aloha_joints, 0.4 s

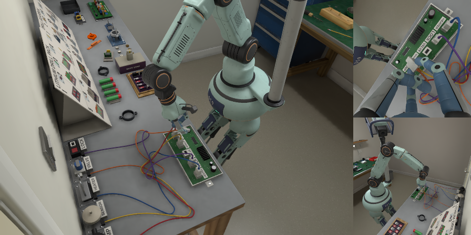R joints -22 21 102 16 64 8, 353 223 121, -34 19 -92, 94 11 -32, 26, tips 0 29 103, 16 6 149, -16 5 149. Torso joints 261. Base. Camera 696 819 901, -32 -61 -73, -90 43 3
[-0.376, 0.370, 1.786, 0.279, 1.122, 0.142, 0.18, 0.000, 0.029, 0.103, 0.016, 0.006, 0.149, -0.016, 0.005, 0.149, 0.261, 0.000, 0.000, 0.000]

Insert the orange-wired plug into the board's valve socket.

[-0.484, 0.191, 2.080, 0.432, 0.705, 0.067, 0.07, 0.000, 0.029, 0.102, 0.003, 0.004, 0.144, -0.003, 0.003, 0.144, 0.261, 0.000, 0.000, 0.000]
